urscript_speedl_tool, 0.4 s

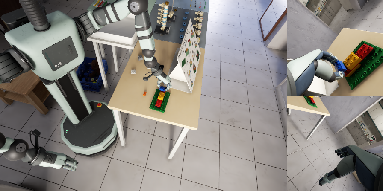R -312 756 180, 0 100 0, 99 0 -11, 81, tips 13 -10 103, 18 89 104, 3 90 105, -11 90 102. L 144 828 643, 0 100 1, -94 0 33, 26, tips 12 -18 104, 20 -57 105, 6 -58 105, -8 -36 46. Base. Camera 908, 2 82 57, 100 -3 0

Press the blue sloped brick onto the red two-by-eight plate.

speedl(in_tool([0.000, 0.000, 0.000, 0.00, 0.00, 0.00]), a=5) # right
rq_move(0) # right
set_thumb([0.000, 0.000, 0.000]) # right
set_index([0.000, 0.000, 0.000]) # right
set_middle([0.000, 0.000, 0.000]) # right
set_ring([0.000, 0.000, 0.000]) # right
speedl(in_tool([-0.010, -0.009, 0.010, 0.05, 0.10, -0.11]), a=5) # left
rq_move(218) # left
set_thumb([0.000, 0.000, 0.000]) # left
set_index([0.000, 0.000, 0.000]) # left
set_middle([0.000, 0.000, 0.000]) # left
set_ring([0.000, 0.000, 0.000]) # left
set_base([0.000, 0.000, 0.000])
